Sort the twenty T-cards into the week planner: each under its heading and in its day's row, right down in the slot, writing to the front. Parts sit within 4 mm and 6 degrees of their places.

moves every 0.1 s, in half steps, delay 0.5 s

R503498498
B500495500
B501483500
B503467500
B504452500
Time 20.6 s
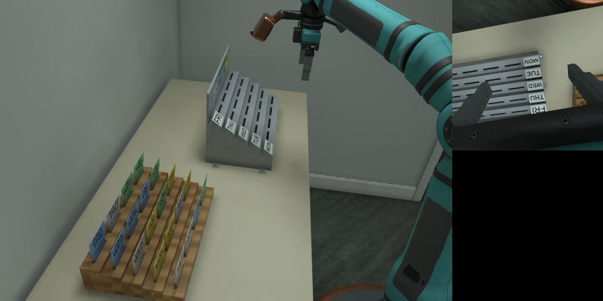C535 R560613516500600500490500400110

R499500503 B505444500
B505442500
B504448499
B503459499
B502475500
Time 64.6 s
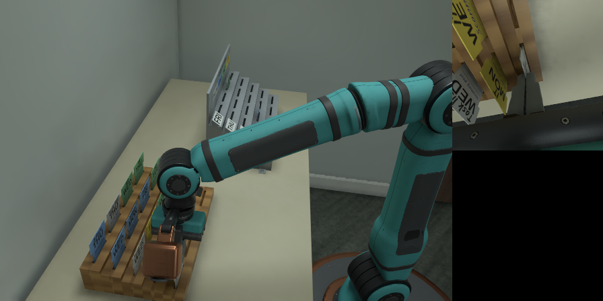C535 R478680394498599487599500484000

R518418612
R520422623501500502500
R522428629
R523434633
R522440636
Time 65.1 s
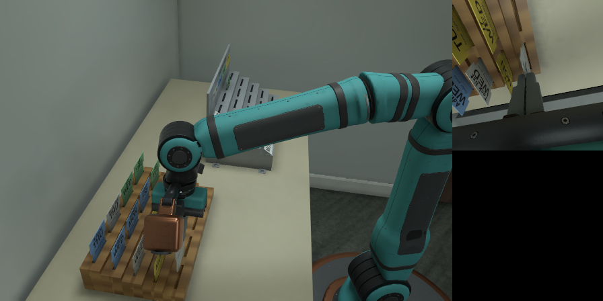C535 R478665400498599487599500484000

R522444636
R522450636
R522454636
R522458636
R523460638
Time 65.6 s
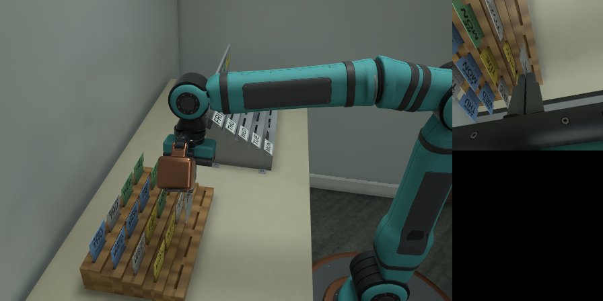C535 R482651422497599486599500484000

R523462641
R524464642
R524468642503500501500
R525472644
R525474644
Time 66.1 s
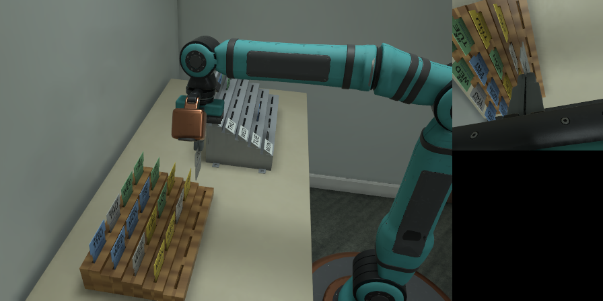C535 R486640450497599486599501484000

R523476645
R523478645
R524482647
R524486647
R522492648
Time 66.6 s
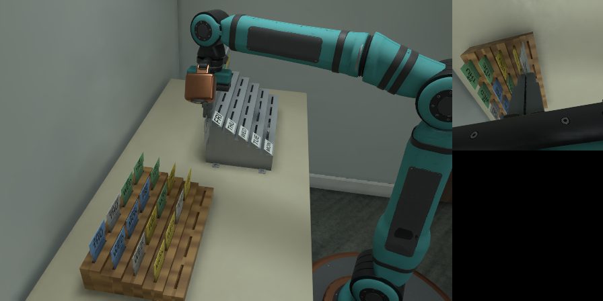C535 R491632481497599487599501484000

R521500646
R521510642
R518522634
R514534613501500502500
R511548586
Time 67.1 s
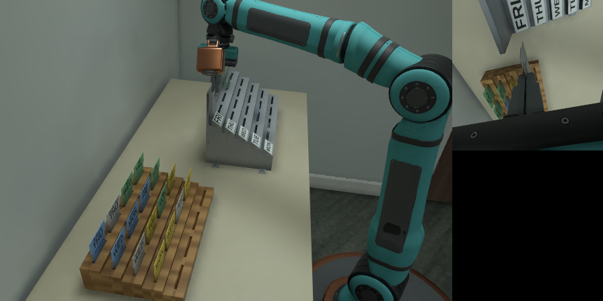C535 R496628511497599487599501484000

R505556544
R501556509
R497542492
hold
hold
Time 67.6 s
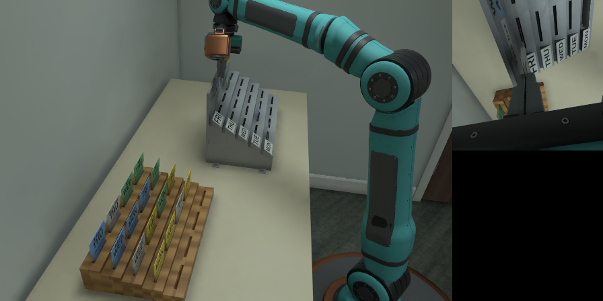C535 R499631540497599487599501484000

hold
hold
hold
hold
R502496496
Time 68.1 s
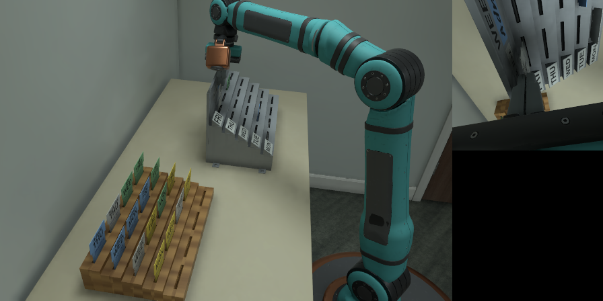C535 R500641545496599487599502484000

R503496493
hold
R502496496
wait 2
R503506501
R502514503
R502522503
R501524502
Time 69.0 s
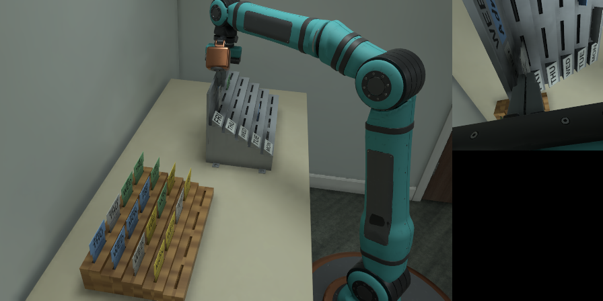C535 R500641544496599487599502484000

R502530499
R502538499
R501544497
R501544497
R501536497
R502524499
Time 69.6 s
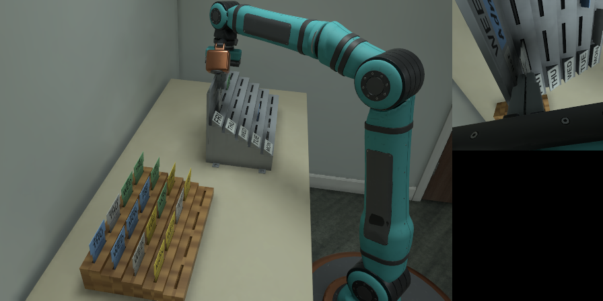C535 R500644545496599487599502484000

R502512499
hold
hold
hold
R503498498500500500510
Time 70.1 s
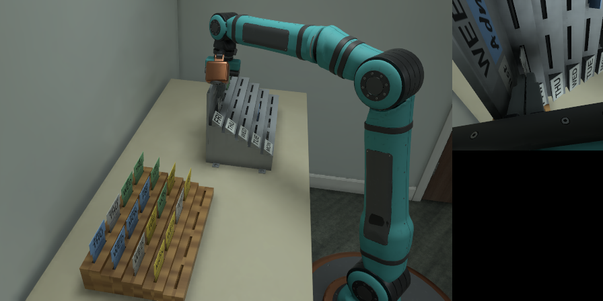C535 R500653545496599487599502484000

R503498498500500500507
hold
R501496497
hold
R501496497
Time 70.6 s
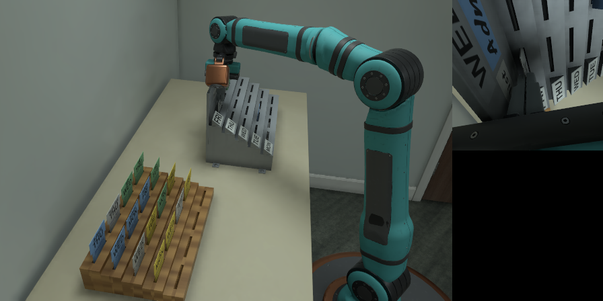C535 R500655545496599487599502484000

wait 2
R517480489
R531462478
R540452459
R537456443
R524472427
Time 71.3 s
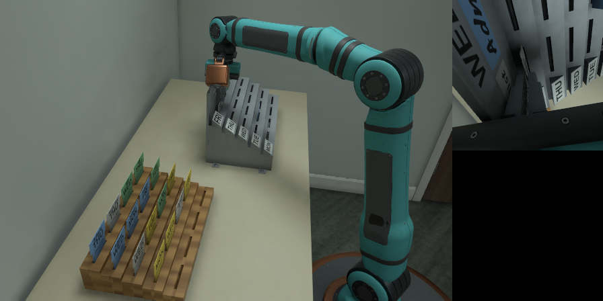C535 R500655545496599487599502484005

R512482413
R500490402
R489494392
R481498386
R474502383499500498500
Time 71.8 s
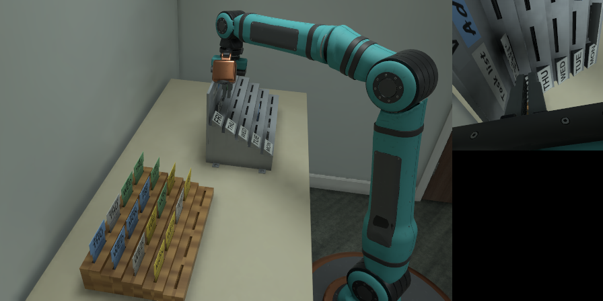C535 R505649540496599487599502484005

R467504383
R462506384
R458508384
R456510385500500500520
R452514390
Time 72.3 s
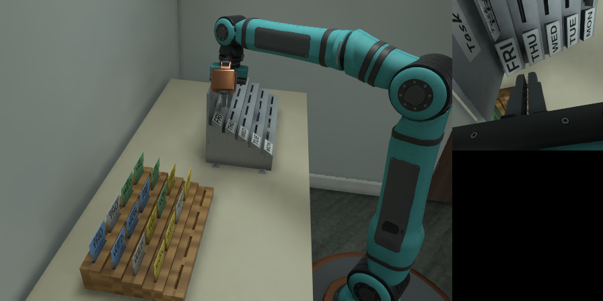C535 R504647518496599487599502484005

R451520396
R448528402
R448538410
R449548419
R452554426497500499500
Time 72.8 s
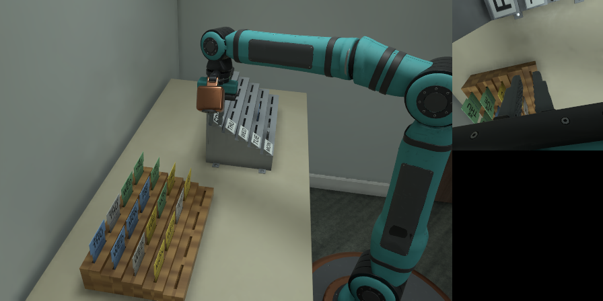C535 R495649495498599488599500484025

R456558436
R461562444
R469558456
R476548468
R487530480
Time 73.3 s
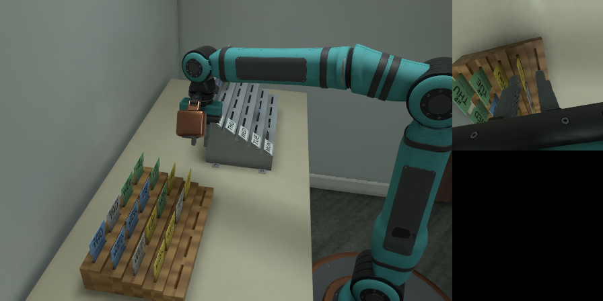C535 R484657476498599488599500484025

hold
hold
hold
hold
hold
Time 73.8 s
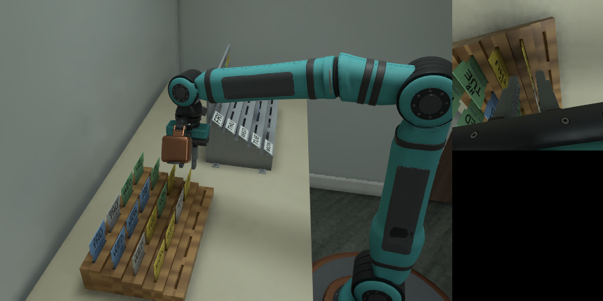C535 R477668467498599487599499484025

R501498502
hold
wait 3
R503516501
R503530501
R503540501
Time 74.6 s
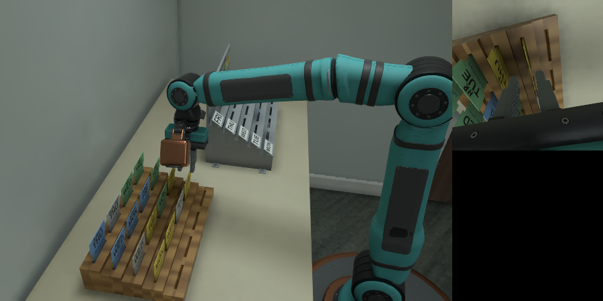C535 R476670466498599487599500484025

R502536499
R503522498
hold
R502500499
R502498499500500500490
hold
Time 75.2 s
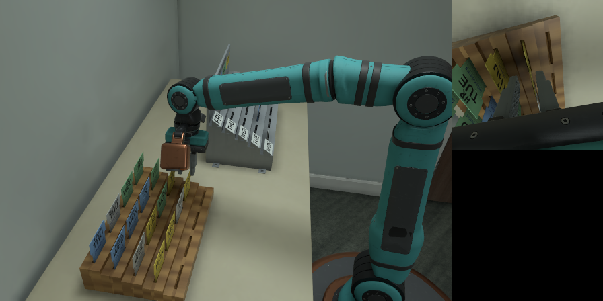C535 R476673466498599487599500484025

hold
hold
R502498499501500502486
hold
hold
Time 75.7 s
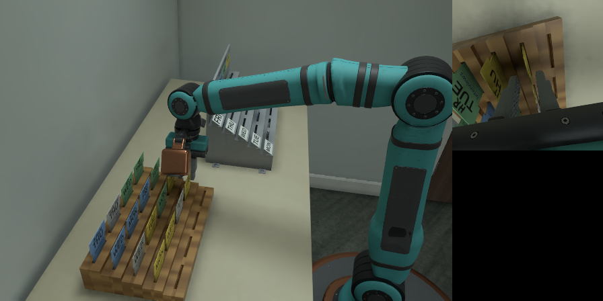C535 R477677466498599487599500484025

hold
R502478499
R502456499
R506428506
R512412518
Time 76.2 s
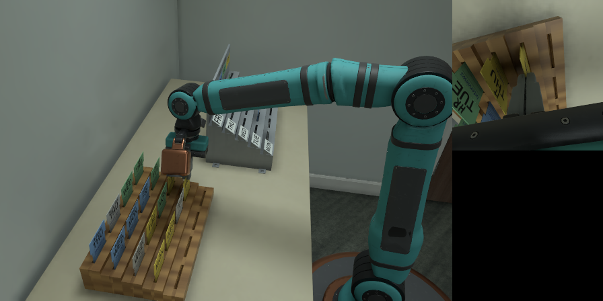C535 R477677466498599487599500484000

R523400540
R532394560
R543394580
R547396591
R550404601
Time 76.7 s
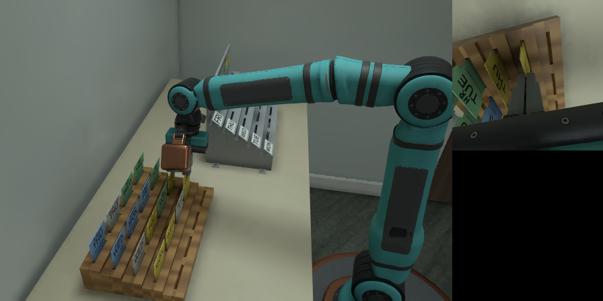C535 R477672466498599487599500484000

R548410607
R548418614
R549426619
R548434624
R545444628
